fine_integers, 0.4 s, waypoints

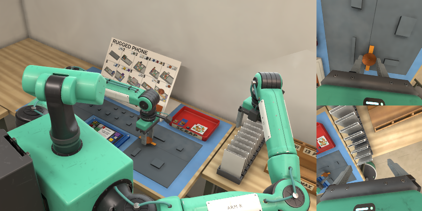R 648 -247 237, 0 0 -100, 0 -100 0, 110. L 508 146 28, 0 0 -100, -98 -18 0, 41. Base. Camera -246 -593 996, 59 54 -60, 70 -72 5
64827,-24663,23679,31412,-1,-38,11000,50770,14589,2769,-24115,20094,-22,4134,0,0,0

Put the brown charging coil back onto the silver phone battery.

64772,-24615,23742,31412,-1,-14,11000,47296,19582,6769,-24077,20069,-29,3554,-47,-9,1
